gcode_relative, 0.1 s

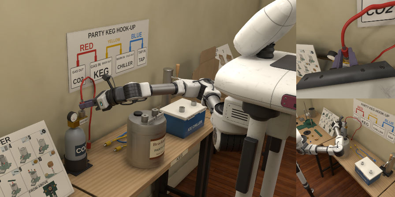R 828 136 281, 85 36 -38, 39 -92 0, 18. Base. Camera -142 1035 828, 54 -76 -36, -80 -60 4

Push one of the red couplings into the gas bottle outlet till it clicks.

G91 G1 X0.3 Y0.2 Z4.9 A0.0 B0.0 C0.0 S0.0
